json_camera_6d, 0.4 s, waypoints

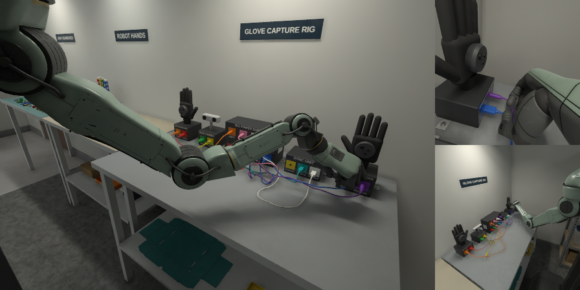R 417 119 739, 33 71 62, 74 21 -64, 2, tips 22 41 128, 24 72 131, 8 52 89, -14 48 80. Base. Camera 467, 1 -92 -40
{"arm": {"position": [0.417, 0.119, 0.739], "rotation": [0.582, -0.669, 0.462, 0.743, 0.208, -0.636], "gripper": 0.002, "thumb": [0.022, 0.041, 0.128], "index": [0.024, 0.072, 0.131], "middle": [0.008, 0.052, 0.089], "ring": [-0.014, 0.048, 0.080]}, "base": [0.000, 0.000, 0.000]}

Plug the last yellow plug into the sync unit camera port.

{"arm": {"position": [0.279, 0.070, 0.796], "rotation": [0.516, -0.685, 0.515, 0.805, 0.183, -0.564], "gripper": 0.001, "thumb": [0.022, 0.041, 0.128], "index": [0.024, 0.072, 0.131], "middle": [0.007, 0.052, 0.089], "ring": [-0.014, 0.048, 0.080]}, "base": [0.000, 0.000, 0.000]}
